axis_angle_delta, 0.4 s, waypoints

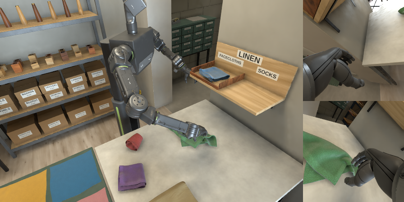R 538 -212 87, 3 12 -99, 27 95 13, 42, tips 12 12 104, 18 67 105, 3 67 105, -10 67 102, -23 69 92. L 360 280 157, 13 0 -99, -99 1 -13, 60, tips 13 -3 104, 18 -76 105, 3 -75 105, -11 -76 102, -23 -77 91. Base. Camera 662 -978 907, -38 72 -58, 90 42 -8

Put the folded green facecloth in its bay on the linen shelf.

right position: -1.3 -1.0 -1.0; rotation: 0.18 -0.11 0.98 5.5; gripper: 4.2; thumb: 0.0 0.0 0.0; index: 0.0 0.0 0.0; middle: 0.0 0.0 0.0; ring: 0.0 0.0 0.0; little: 0.0 -0.1 0.0
left position: 0.0 0.0 0.0; rotation: -0.20 -0.22 -0.96 0.4; gripper: 5.9; thumb: 0.0 0.0 0.0; index: 0.0 0.0 0.0; middle: 0.0 0.0 0.0; ring: 0.0 0.0 0.0; little: 0.0 0.0 0.0
base: 0.0 0.0 0.0
